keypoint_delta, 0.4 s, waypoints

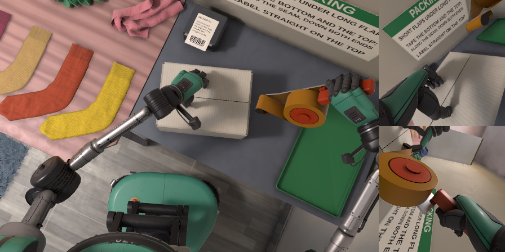R 373 835 226, 19 38 90, -90 -29 31, 0, tips 37 73 95, 18 34 97, 6 30 77, -8 26 75, -19 26 79. L 11 1049 224, 11 99 -4, -61 3 -79, 60, tips 15 -9 124, 21 -84 126, 4 -84 125, -12 -85 122, -27 -85 110. Base. Camera 1199, -1 99 12, 100 1 0

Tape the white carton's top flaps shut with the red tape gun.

R487534504478466517474473509t497511488i499500500m500501497r500500496l501499498 L499508500496500495502501502t499500500i500499500m499497500r500500500l500497499 B500500500
